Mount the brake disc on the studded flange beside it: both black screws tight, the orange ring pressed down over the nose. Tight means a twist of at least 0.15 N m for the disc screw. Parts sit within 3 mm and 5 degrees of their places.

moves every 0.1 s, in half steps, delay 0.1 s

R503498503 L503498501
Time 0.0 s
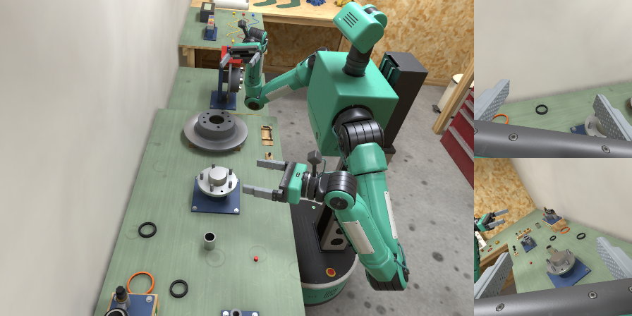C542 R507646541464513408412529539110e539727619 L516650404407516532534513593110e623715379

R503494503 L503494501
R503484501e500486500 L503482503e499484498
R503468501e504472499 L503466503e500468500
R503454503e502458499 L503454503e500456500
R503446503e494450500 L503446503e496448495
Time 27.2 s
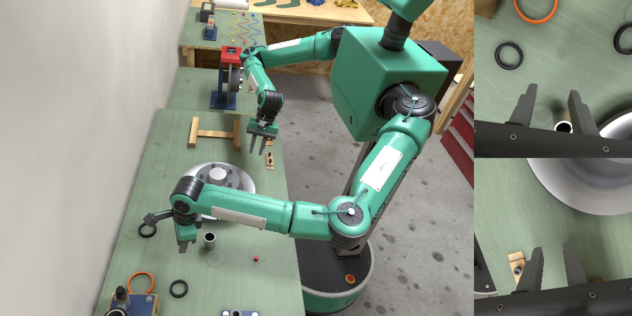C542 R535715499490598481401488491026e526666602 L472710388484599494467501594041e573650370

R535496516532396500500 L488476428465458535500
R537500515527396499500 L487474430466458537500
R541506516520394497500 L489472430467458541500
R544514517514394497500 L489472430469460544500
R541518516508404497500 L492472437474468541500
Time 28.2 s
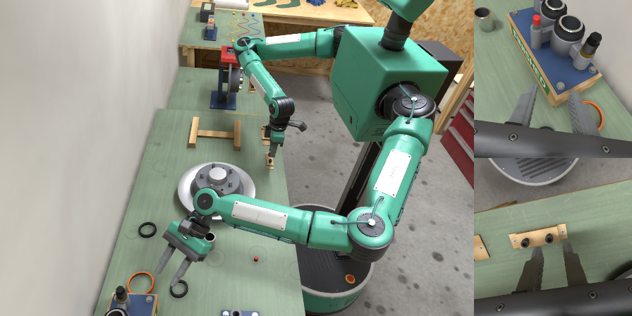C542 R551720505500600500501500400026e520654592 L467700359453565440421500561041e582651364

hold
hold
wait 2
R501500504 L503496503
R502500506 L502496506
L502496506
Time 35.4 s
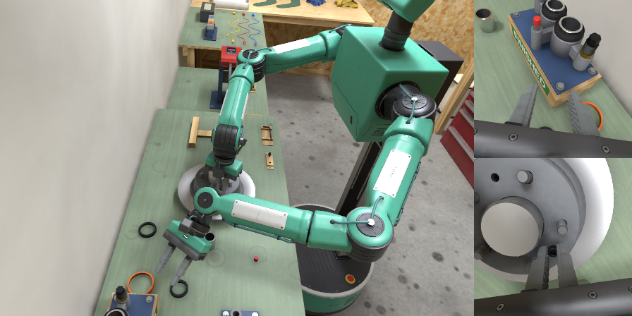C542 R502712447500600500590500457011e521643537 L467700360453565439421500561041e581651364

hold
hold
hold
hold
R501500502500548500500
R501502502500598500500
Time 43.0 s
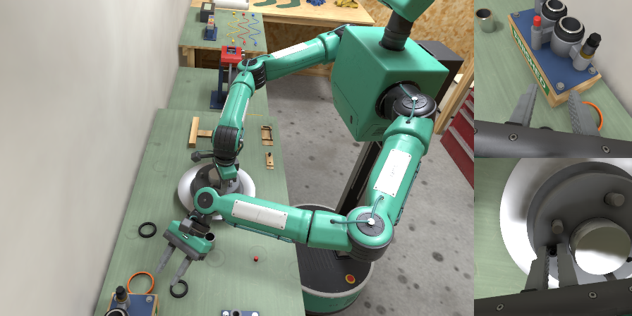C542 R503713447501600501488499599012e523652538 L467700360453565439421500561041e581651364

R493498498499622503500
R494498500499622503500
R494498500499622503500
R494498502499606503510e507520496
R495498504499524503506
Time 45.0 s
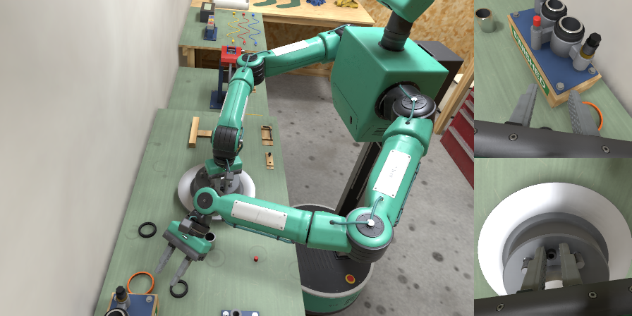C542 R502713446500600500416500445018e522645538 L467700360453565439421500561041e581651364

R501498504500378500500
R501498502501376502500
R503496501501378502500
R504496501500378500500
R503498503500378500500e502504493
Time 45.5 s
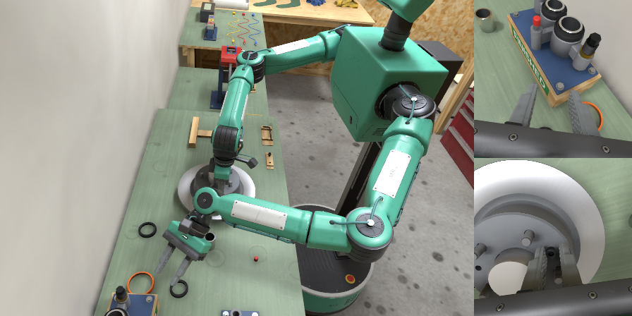C542 R502713446500600500513500401018e521643537 L467700360453565439421500561041e581651364

R501498504500378500500
R501498504500378500500
R501498502501386502500
R503498501501428502500
R503498501500472500500
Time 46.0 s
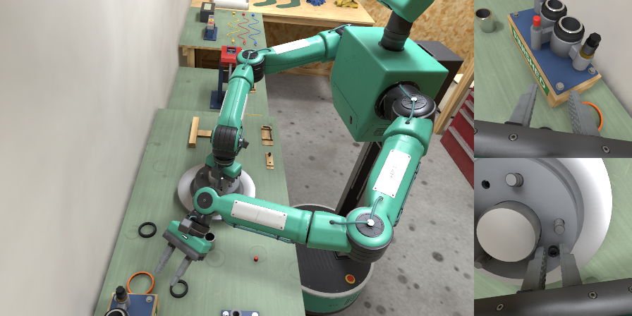C542 R502713446500600500589500455018e521642537 L467700360453565439421500561041e581651364

hold
hold
R503498503500550500482
R503498503500600500500
R503498503500622500500
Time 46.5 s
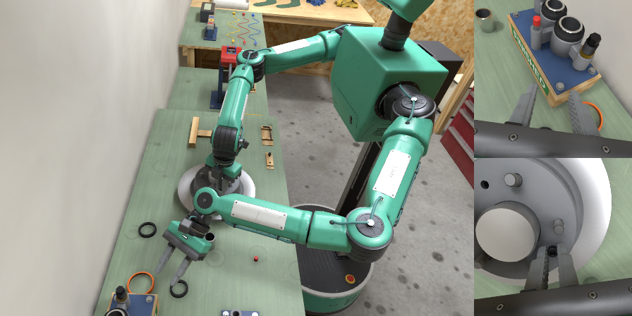C542 R501713447500600500570500429012e521643537 L467700360453565439421500561041e581651364

R503498503500622500500
R504498501498620501500
R504498501498622501500
R504498499497622499500
R504498499497622499500e504518494
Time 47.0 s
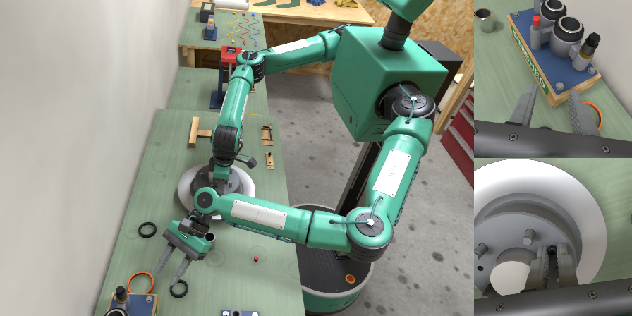C542 R501713447500600501466500406012e521644538 L467700360453565439421500561041e581651364

R503498497497620499500
R503498497498622501500
R503498495498624501500
R503498495498622501500
R500498494496622501500
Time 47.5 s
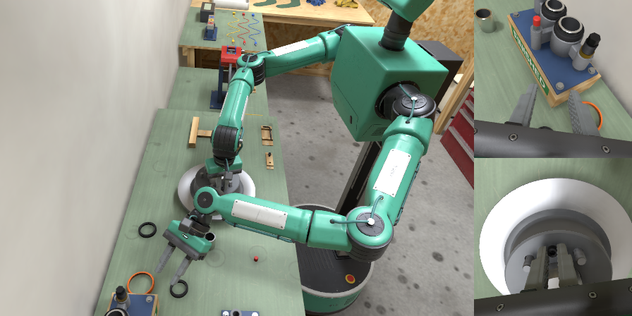C542 R502713448500600501401501489012e522647537 L467700360453564439421500561041e581651364

R500498494496620501500
R498498494496620501500
R498498494497622503500
R496498495497624503500e505518496
R496498495497622503500
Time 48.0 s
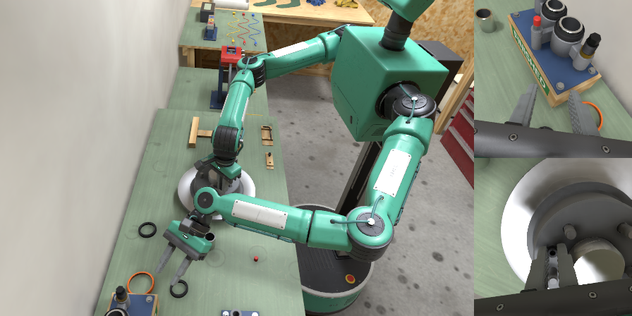C542 R502713447501600501447499585012e523650538 L467700360453565439421500561041e581651364

R495498497499620503500
R495498497499622503500
R495498497499622503500
R496498499499622503500
R494498500499622503500
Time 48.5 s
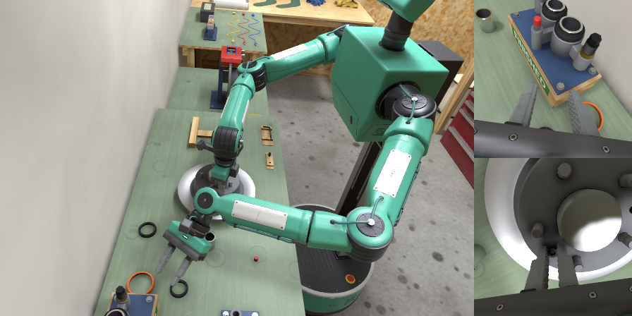C542 R502713447501600501552499585012e524654537 L467700360453565439421500561041e581651364

R494498502499606503510
R496498501499522503506
R501498502498432501500
R501496504498388501500
R501498504501380502500
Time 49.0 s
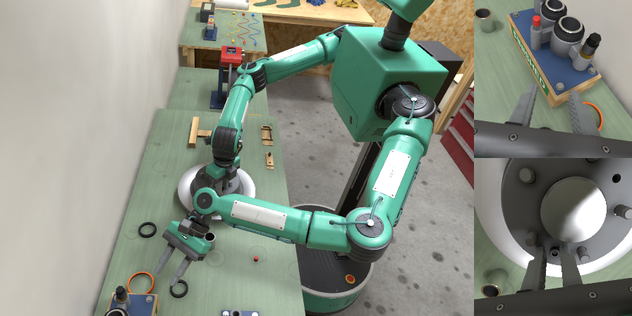C542 R502713446500600500550500586018e523653538 L467700360453565439421500561041e581651364

R503498501501378502500
R503498501501378502500e501494496
R501496502500378500500
R503498503500378500500
R503496503500378500500
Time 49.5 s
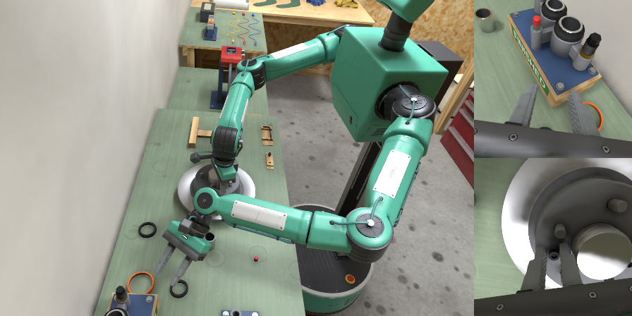C542 R502713446500600500444500583018e523650538 L467700360453565439421500561041e581651364

R501498504500378500500
R501498502500380500500
R503498501500378500500
R503496501500378500500
R503496503500378500500
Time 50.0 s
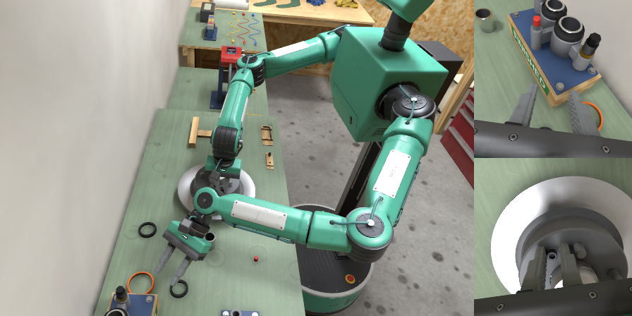C542 R502713446500600500401500486018e522647537 L467700360453565439421500561041e581651364

R501498504500378500500
R501498502500378500500
R503498501500378500500
R503498501500378500500
R501498504500378500500
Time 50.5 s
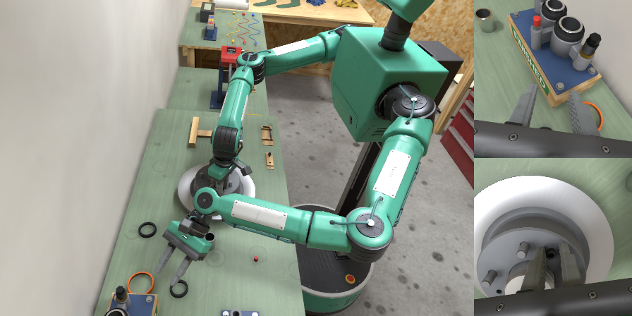C542 R502713446500600500469500405018e522644537 L467700360453565439421500561041e581651364

R501496504500378500500
R501498504500378500500
R503498501500378500500
R503498501500380500500
R503496501498386501500
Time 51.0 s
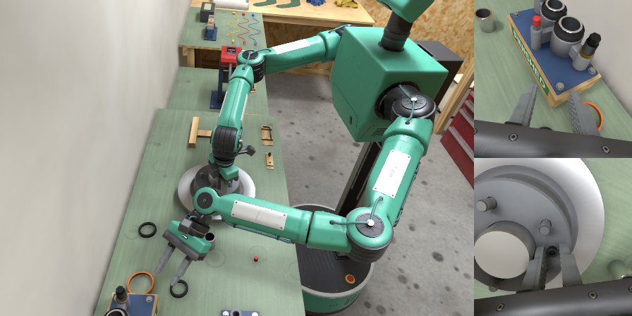C542 R502713446500600500571500430018e521643537 L467700360453565439421500561041e581651364

R501498504498426501500
R501498504501472502500
hold
hold
R503498503500550500482
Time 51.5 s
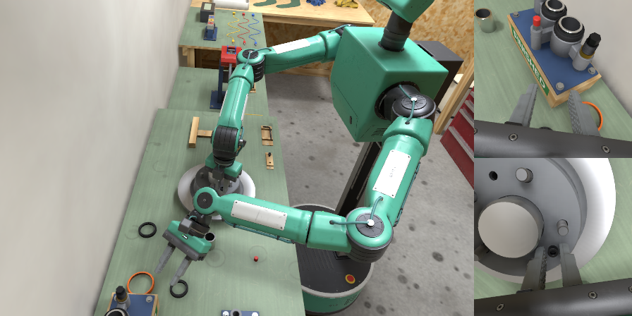C542 R502713446500600500590500457018e521642537 L467700360453565439421500561041e581651364

R501498504500600500500
R501498504499620498500e504516494
R503498501497620499500
R503498501498622501500
R504498501498622501500
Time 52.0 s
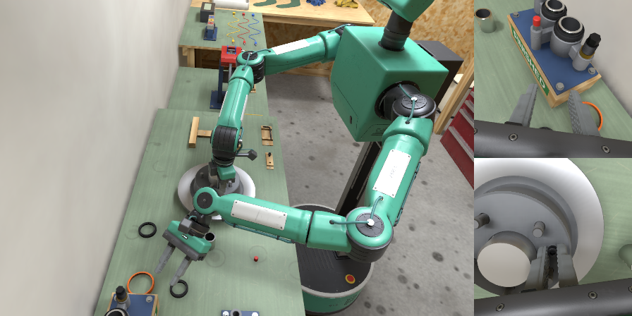C542 R501713447500600500511500401012e521644538 L467700360453565439421500561041e581651364

R504498499497624499500
R504498499497622499500
R503498497497622499500
R503498497498620501500
R503498495498622501500
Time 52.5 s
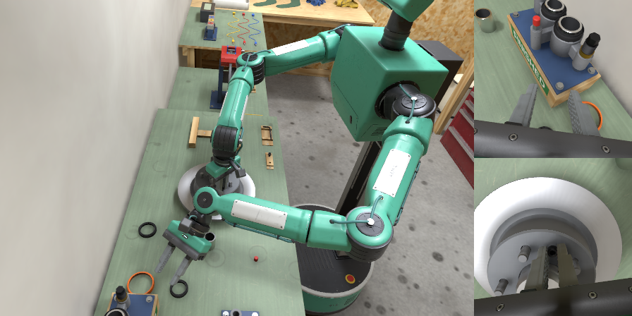C542 R502713448500600501415500447012e522646538 L467700360453564439421500561041e581651364

R501498496498622501500
R501498496496622501500
R500498494496624501500e504518494
R498498494496624501500
R498498494496622501500
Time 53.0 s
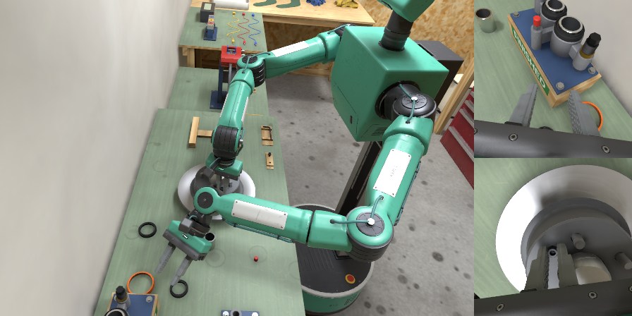C542 R502713447501600501415500553012e522649538 L467700360453565439421500561041e581651364

R497498497498622501500
R497498497499622503500
R497498497499622503500
R495498497499622503500
R496498499499620503500
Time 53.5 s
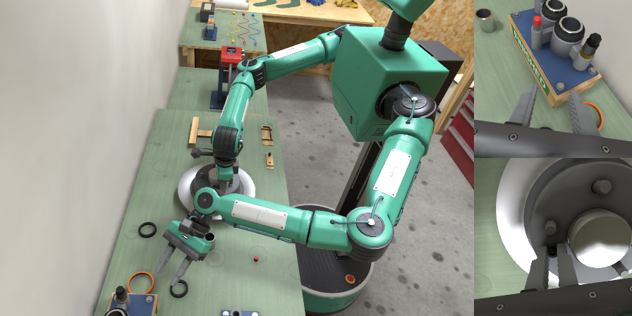C542 R502714447501600501510499599012e523652537 L467700360453565439421500561041e581651364

R496498499499622503500e508522497
R496498499499622503500
R496498501499606503510
R496498501499524503506
R498498501499434503500
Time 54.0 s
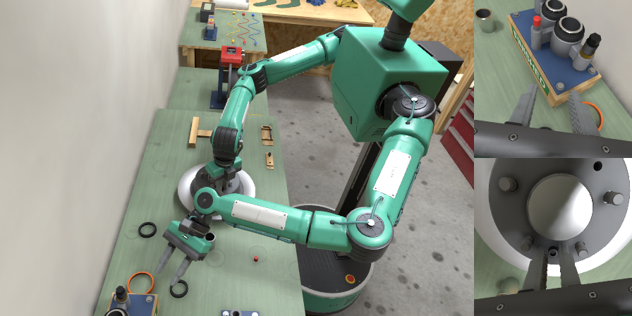C542 R502714446500600500580500560018e524655537 L467700360453565439421500561041e581651364

R501498502499388503500
R501498504500378500500
R501498504500376500500
R503498501500378500500
R503498501499378503500
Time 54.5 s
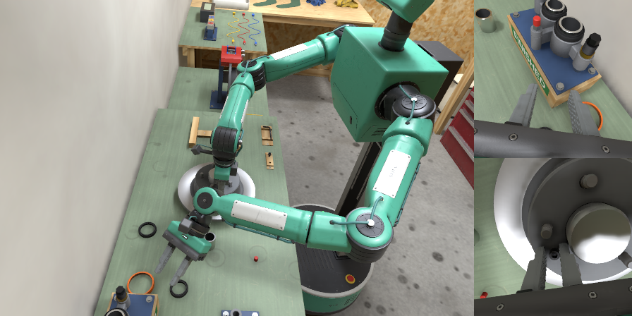C542 R502714447500600500486500599018e523651538 L467700360453565439421500561041e581651364

R503496501498378501500
R501498504500380500500
R501498504501380502500
R503498501501376502500
R503496501500378500500
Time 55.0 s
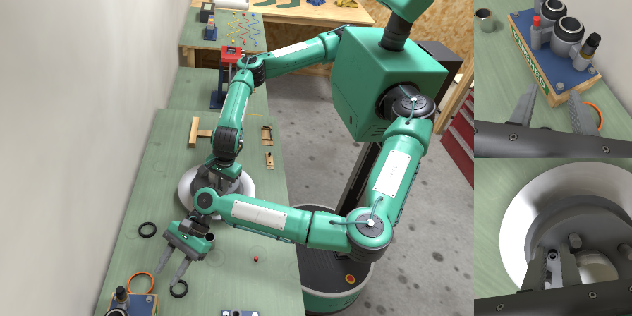C542 R502714447500600500405500531018e522648538 L467700360453565439421500561041e581651364

R503498503500378500500
R501498504500378500500
R501498502500378500500
R503498501500378500500
R503498503501380502500
